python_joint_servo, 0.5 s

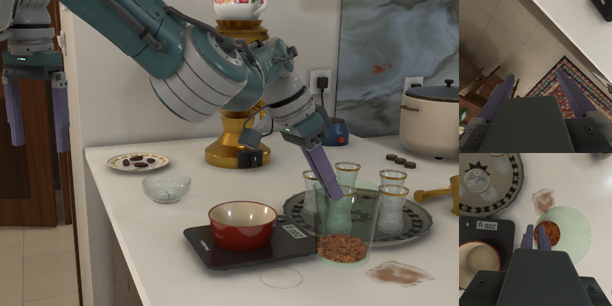R joints 25 39 -19 77 18 -78 52, 413 -424 146, 29 -38 -88, -71 -70 7, 8. L joints 68 11 -85 110 70 -97 97, 242 -1 219, 0 0 -100, 0 -100 0, 80. Torso joints 846. Camera -350 -593 419, 88 40 -27, 41 -91 1
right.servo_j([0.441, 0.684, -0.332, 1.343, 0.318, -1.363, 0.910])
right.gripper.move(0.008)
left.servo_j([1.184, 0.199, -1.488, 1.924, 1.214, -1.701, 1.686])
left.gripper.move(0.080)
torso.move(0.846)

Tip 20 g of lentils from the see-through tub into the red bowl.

right.servo_j([0.454, 0.600, -0.240, 1.563, 0.362, -1.427, 1.084])
right.gripper.move(0.000)
